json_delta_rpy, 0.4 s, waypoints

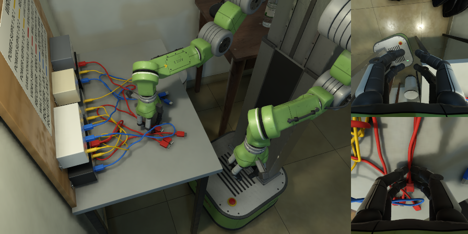R 424 -146 16, 1 0 -100, -88 -48 0, 1, tips 18 -8 147, 18 9 147, -18 15 146, -18 -14 147. L 278 198 51, 0 -1 -100, 94 -35 1, 20, tips 18 18 147, 18 -18 147, -18 -18 147, -18 18 147. Base. Camera 686 432 841, -34 -53 -78, -84 54 0

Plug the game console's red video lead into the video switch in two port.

{"right": {"position": {"x": -1.1, "y": -0.5, "z": 24.5}, "rotation": {"roll": 0.0, "pitch": 0.4, "yaw": -0.1}, "thumb": {"thumb_x": 0.0, "thumb_y": 43.2, "thumb_z": -36.6}, "index": {"index_x": 0.0, "index_y": -55.7, "index_z": -57.7}, "middle": {"middle_x": 0.0, "middle_y": -54.4, "middle_z": -49.7}, "ring": {"ring_x": 0.0, "ring_y": 55.8, "ring_z": -52.7}}, "left": {"position": {"x": 0.5, "y": -0.3, "z": 0.0}, "rotation": {"roll": 0.0, "pitch": 0.1, "yaw": 0.0}, "thumb": {"thumb_x": 0.0, "thumb_y": -0.6, "thumb_z": 0.0}, "index": {"index_x": 0.0, "index_y": -0.7, "index_z": 0.6}, "middle": {"middle_x": 0.0, "middle_y": 0.3, "middle_z": 0.3}, "ring": {"ring_x": 0.0, "ring_y": 0.5, "ring_z": 0.5}}, "base": {"forward": 0.2, "left": -0.1, "turn_left": 0.0}}
